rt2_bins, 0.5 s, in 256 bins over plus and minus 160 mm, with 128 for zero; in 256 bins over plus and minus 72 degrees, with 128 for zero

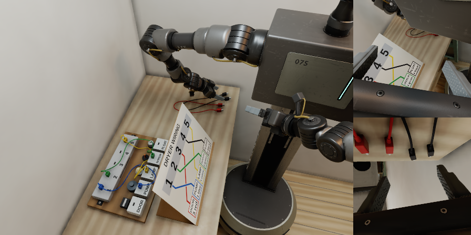R -170 -371 77, -47 60 -65, -79 -62 -1, 80. L 188 -128 388, -52 -69 -50, -40 72 -57, 110. Base. Camera 807 -136 1058, -57 -30 -77, -40 91 -6

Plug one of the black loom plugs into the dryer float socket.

0 118 136 126 132 131 128 70 128 128 128 128 128 128 0 128 128 128
